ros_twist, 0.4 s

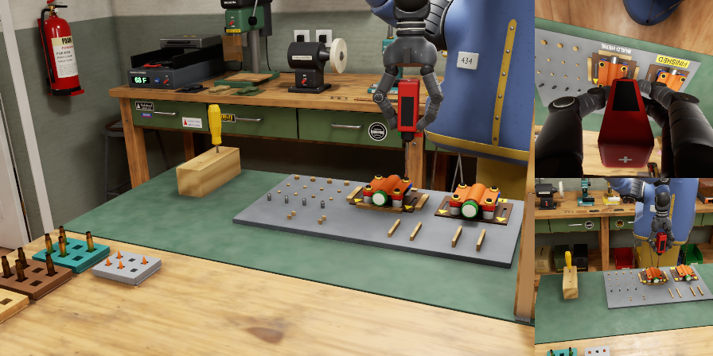R 510 31 188, 12 8 -99, -50 87 1, 36, tips 0 -29 177, 15 29 178, -15 30 178. Camera 1516 794 515, -59 -74 -34, -77 64 -6

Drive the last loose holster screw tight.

twist: {linear: {x: 0.000, y: 0.000, z: 0.000}, angular: {x: 0.00, y: 0.00, z: 0.00}}
gripper: {position: 0.021}
thumb: {thumb_x: 0.000, thumb_y: 0.000, thumb_z: 0.000}
index: {index_x: 0.000, index_y: 0.000, index_z: 0.000}
middle: {middle_x: 0.000, middle_y: 0.000, middle_z: 0.000}
